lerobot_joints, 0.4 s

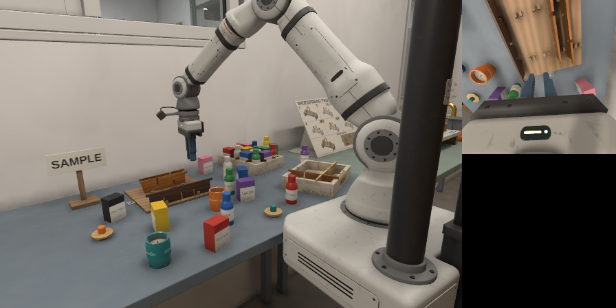R joints -23 35 93 0 53 -62, 589 221 119, -1 -1 -100, 100 -9 -1, 18. Torso joints 521. Base. Camera -288 583 368, 83 -49 -25, -51 -86 -3
{"j1.pos": -22.7, "j2.pos": 34.7, "j3.pos": 92.9, "j4.pos": -0.3, "j5.pos": 52.9, "j6.pos": -62.1, "grip.pos": 16, "t1.pos": 520.5, "forward.pos": 0.0, "left.pos": 0.0, "turn_left.pos": 0.0}

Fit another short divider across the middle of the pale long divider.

{"j1.pos": -26.9, "j2.pos": 44.8, "j3.pos": 76.0, "j4.pos": 0.0, "j5.pos": 59.3, "j6.pos": -68.5, "grip.pos": 16, "t1.pos": 520.5, "forward.pos": 0.1, "left.pos": 0.0, "turn_left.pos": 0.0}
